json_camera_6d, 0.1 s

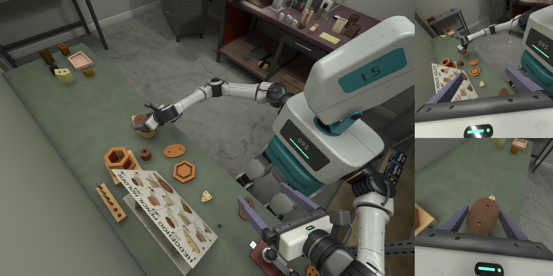R -341 -87 1047, -69 8 72, 45 -73 51, 91. L 153 155 536, -35 -31 88, 93 -18 31, 128. Base. Camera 1789, 7 -54 -84
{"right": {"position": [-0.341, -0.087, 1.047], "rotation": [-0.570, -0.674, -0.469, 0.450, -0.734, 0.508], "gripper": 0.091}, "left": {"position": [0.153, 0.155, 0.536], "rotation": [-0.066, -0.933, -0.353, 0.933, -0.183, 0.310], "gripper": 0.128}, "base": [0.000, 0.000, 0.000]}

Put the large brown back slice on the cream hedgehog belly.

{"right": {"position": [-0.341, -0.083, 1.053], "rotation": [-0.578, -0.671, -0.465, 0.449, -0.737, 0.505], "gripper": 0.081}, "left": {"position": [0.152, 0.155, 0.536], "rotation": [-0.067, -0.933, -0.353, 0.933, -0.184, 0.309], "gripper": 0.128}, "base": [0.000, 0.000, 0.000]}
